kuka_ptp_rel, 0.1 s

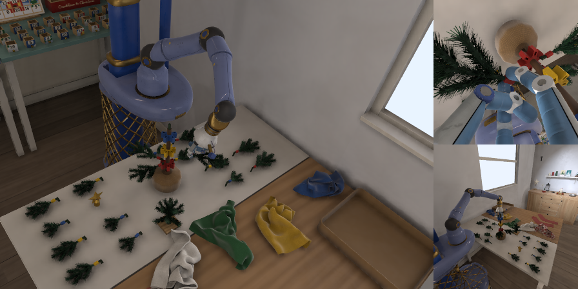R joints -22 52 -53 81 21 77 117, 520 -138 193, -30 -21 -93, -78 -51 37, 16, tips 0 29 102, 10 3 148, -10 3 148. Torso joints 521. Base. Camera 1249 -849 1211, -48 55 -68, 67 74 13

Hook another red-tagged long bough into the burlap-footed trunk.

PTP_REL {A1 1.16, A2 0.40, A3 0.03, A4 0.57, A5 0.38, A6 -0.65, A7 -0.22}
GRIP(13.8)
